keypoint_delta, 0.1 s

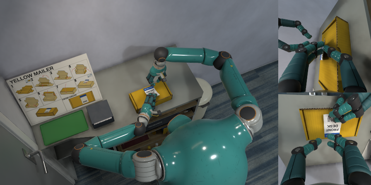R 40 1356 798, -10 99 -5, -90 -11 -41, 14, tips 0 -16 145, 12 15 146, -12 14 146. L 30 1402 725, 35 29 89, 18 91 -37, 0, tips 0 4 145, 12 -8 146, -12 -9 146. Base. Camera 2332, -3 88 47, 100 4 0

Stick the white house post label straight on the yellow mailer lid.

R483518491502499503502501503t500500500i500500500m500500500 L500500500t500494497i500508497m500507497 B500500500
